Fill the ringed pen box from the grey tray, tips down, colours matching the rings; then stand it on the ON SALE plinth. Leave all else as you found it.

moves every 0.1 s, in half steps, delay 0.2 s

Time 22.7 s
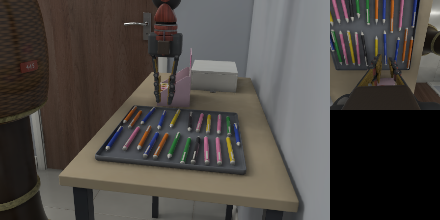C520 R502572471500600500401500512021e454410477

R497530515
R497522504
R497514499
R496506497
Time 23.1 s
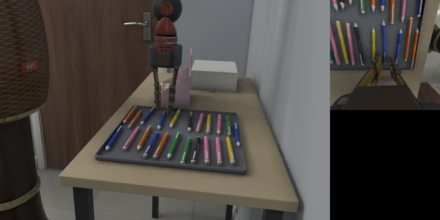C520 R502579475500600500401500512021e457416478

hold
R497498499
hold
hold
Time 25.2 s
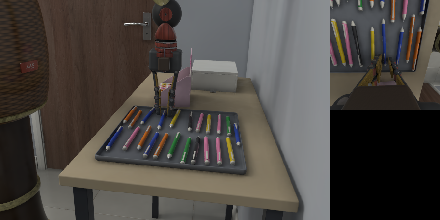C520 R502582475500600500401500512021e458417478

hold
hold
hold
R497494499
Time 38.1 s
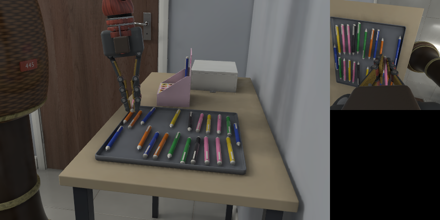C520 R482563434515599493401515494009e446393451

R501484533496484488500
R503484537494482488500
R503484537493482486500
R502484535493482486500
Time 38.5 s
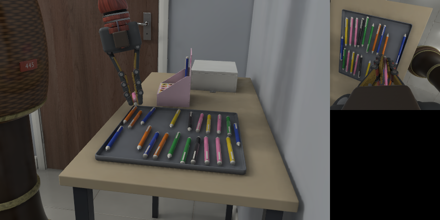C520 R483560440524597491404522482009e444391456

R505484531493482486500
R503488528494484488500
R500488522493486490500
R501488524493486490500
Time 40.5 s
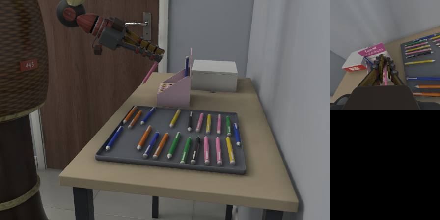C520 R496544499591538518504536407009e452417487

R522490561487472453500
R523492558489472452500
R527492556488474455500
R529494555487478462500
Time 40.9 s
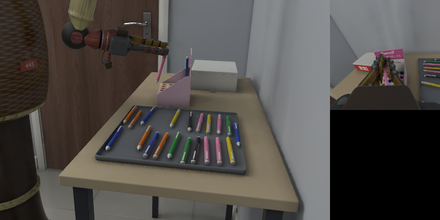C520 R501542513593510535533520408009e455435490

R529494543490484476500
R525494530494490489500
R515494515
R505498504498498501500
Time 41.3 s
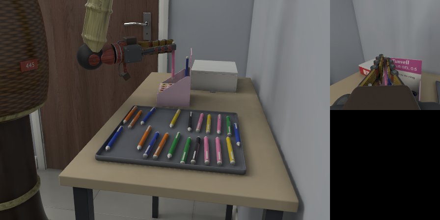C520 R508541524588492548548503412009e456443492

hold
hold
hold
R497496499
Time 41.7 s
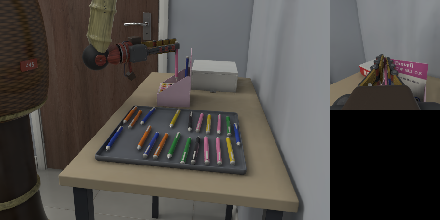C520 R509541525587493549549502413009e456442492

hold
hold
R502504499499500498500
R507514501497500499500
R505522502
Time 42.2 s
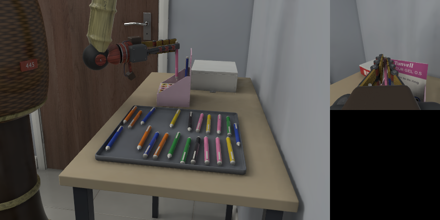C520 R510542525587493549549502413009e456443492

R503526501
R498532501498500501500
R501534502496500502500
R503532505493500508500
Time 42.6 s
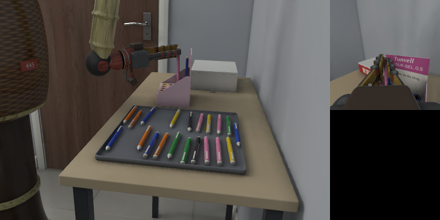C520 R511548526587493549549501413009e457449492

R506526508490500512500
R505512504
R500502500497500504500
R497498499
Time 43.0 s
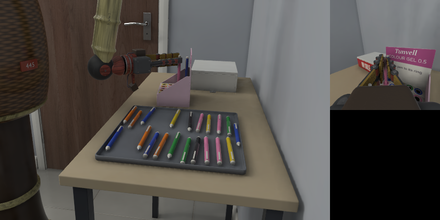C520 R513554527587500549549499413009e458450493

hold
R497496499500500500510
R497496499500500500505
hold
hold
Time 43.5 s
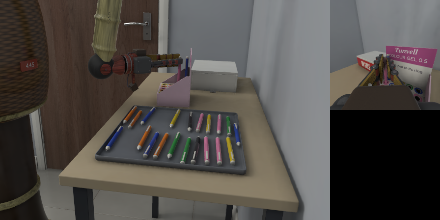C520 R513555527587501549549499413009e458450493

hold
hold
R495496498
R486496489501502502500
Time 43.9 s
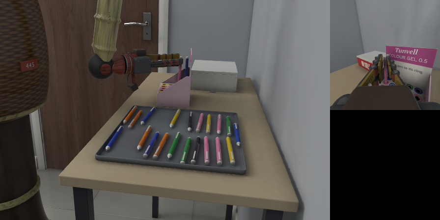C520 R513555527587501549549499413014e458450493

R475496477505506504500
R468496460511514517500
R468496451517520532500
R472496449517524541500
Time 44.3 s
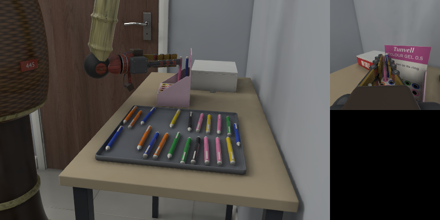C520 R508555523589505545545505411014e457448492

R475498448517526545500
R479498446518530547500
R480498445518532547500
R481500442517534545500
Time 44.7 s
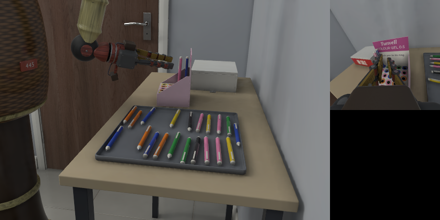C520 R503555512591529530522528407014e455432491

R482500439518536543500
R483502437518538540500
R485502436518540540500
R485502436518540538500
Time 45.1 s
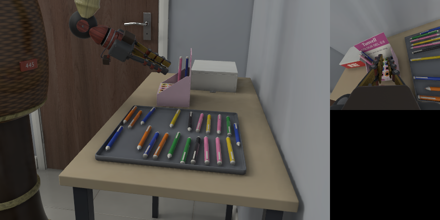C520 R500556499583554514488543410014e452415490

R485502436519542537500
R486506433519542537500
R488506430518542536503
R487506428518542536500
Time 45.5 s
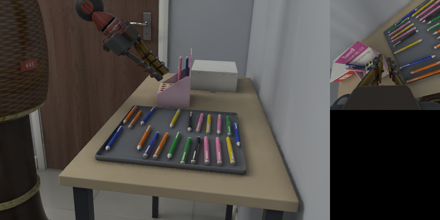C520 R497557486568573501451546426014e449403485

R486508426518542536500
R488508425518544536500
R489510427516544535500
R492510428516544535500
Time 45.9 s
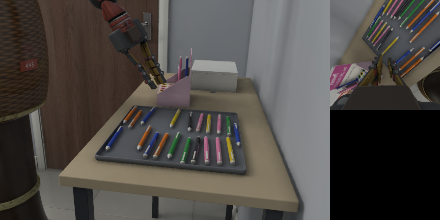C520 R494560470547588495421539452017e448396475

R490512429516544535500
R492512428515544533500
R490516429513544534500
R491518426512542532500
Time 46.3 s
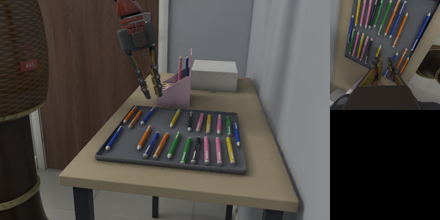C520 R493564455522597495403521484017e449396466

R489520422510540528500
R491516439507530517500
R492510459502516508500
R493504479499506503500
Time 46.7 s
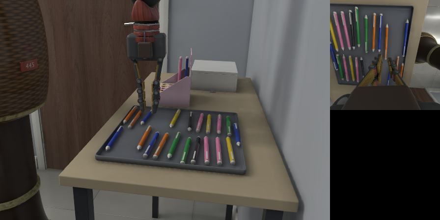C520 R491568441501600500401501513017e452402454

hold
R496498497
R499498498
R499498498500502500500
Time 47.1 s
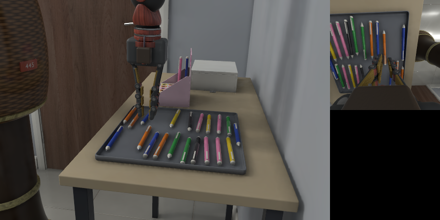C520 R491569438500600500401500515017e453403453

hold
hold
hold
R498512510
R500526522
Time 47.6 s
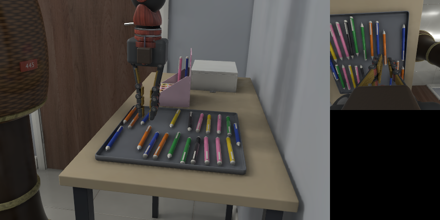C520 R491569438500600500401500516017e453403453

R500534527
R502532526499500498500
R497530515
R497524504
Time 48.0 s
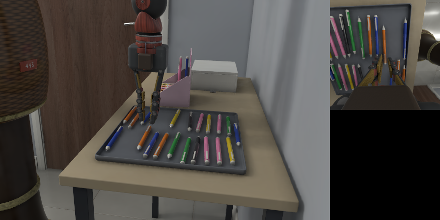C520 R492575442500600500401500516017e456409455

R497518499
R497514499
hold
hold
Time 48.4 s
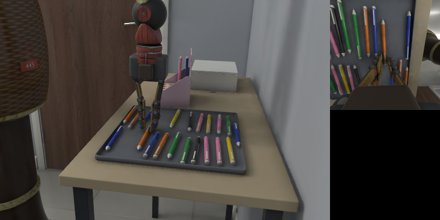C520 R492581444500600500401500516017e458413455

R497496499500500500483
hold
R497498499
hold
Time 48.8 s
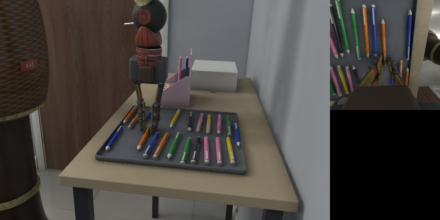C520 R492582444500600500401500516017e458413455

hold
hold
R497494499
R497480499
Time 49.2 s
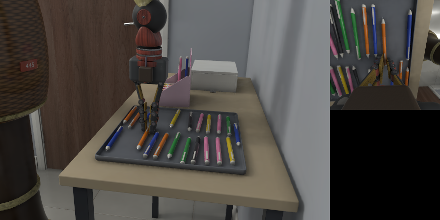C520 R492582444500600500401500516009e458414455

R497466499
R497452499
R497448499
R497464499
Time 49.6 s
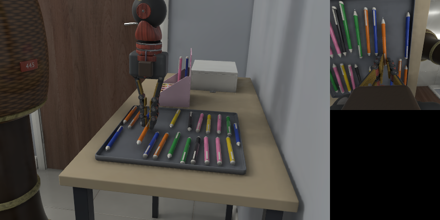C520 R492576444500600500401500516009e456408456

R497486499
hold
hold
hold
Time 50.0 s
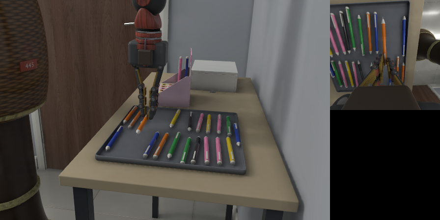C520 R492572444500600500401500516009e455405456

hold
R497486511502500499500
R499474523504502498500
R500460538510504493500
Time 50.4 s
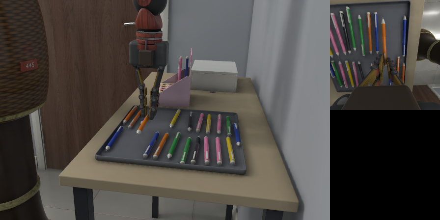C520 R492571445500600500401500516009e454404457

R499454550519506488500
R500454552525508487500
R499456550530510484500
R500456556536512482500
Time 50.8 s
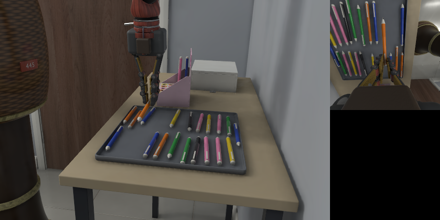C520 R492563454507599510402505521009e449397459

R502456564538514478500
R504454572542516476500
R504456577543516475500
R503458580543516473500
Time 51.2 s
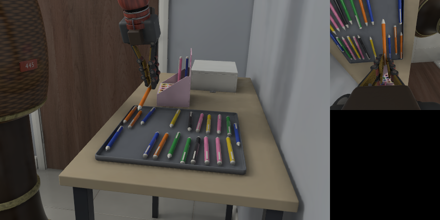C520 R492554468523592533406511532009e437395459

R506462580544516473500
R506466580545516474500
R506468580545516474500
R507472580546516472500
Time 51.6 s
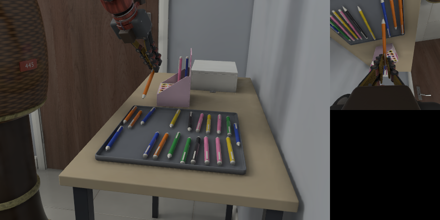C520 R494547485542572555413515547009e430399461

R506476578546516472500
R507480575546518472500
R509484574547518473500
R511488569547518473500
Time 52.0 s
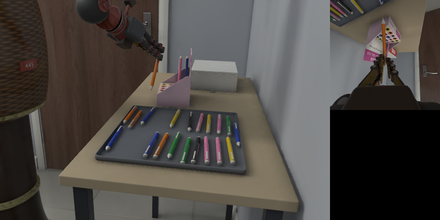C520 R496542502560542567422513561009e431411463

R513492563546518472500
R513498561544518473500
R515502555542516476500
R514502545527512483500
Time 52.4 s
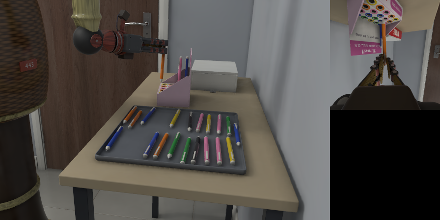C520 R500541517574507567432505573009e439432472

R514502531513506491500
R508500516
R503498505502500499500
hold
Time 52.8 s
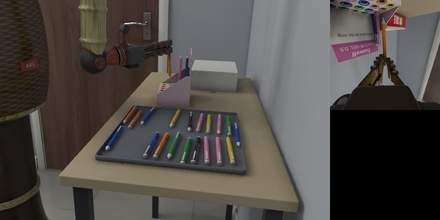C520 R503542525577493563436500577009e442443481

hold
hold
R501508502
R503518501
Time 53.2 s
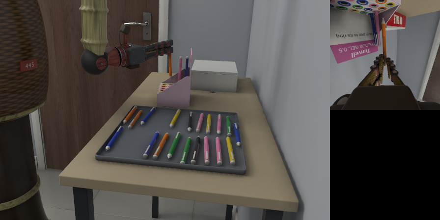C520 R504542525577493563436500577009e442443481

R503524501
R500528500
R500532500496500502500
R501536502496502505500
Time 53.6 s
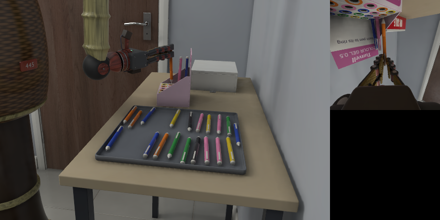C520 R505548525577492564436500577009e443449482

R505532506493502508500
R506526508490500512500
R505512504
R498500501497500504500
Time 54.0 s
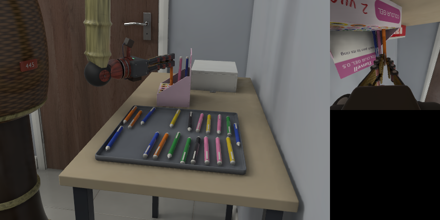C520 R506555526577499563437500577009e444452483

hold
hold
R497498499500500500510
R497498499500500500505
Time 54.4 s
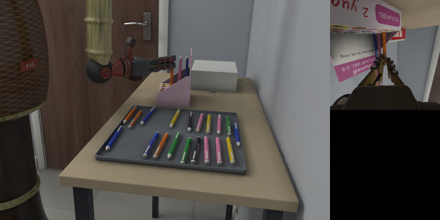C520 R506556527577502563437500577009e444451483

hold
hold
hold
hold
